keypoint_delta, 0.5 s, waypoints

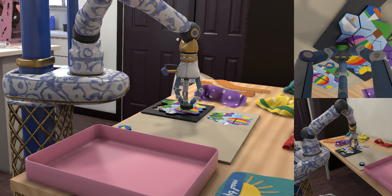R 157 315 1221, 2 100 0, 24 0 97, 27, tips 0 -20 145, 18 10 145, -20 11 145. Base. Camera 382, 1 24 97, 100 -3 0

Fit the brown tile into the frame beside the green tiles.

R423508599524500519470500484t500515493i480489489m519489490 B500500500
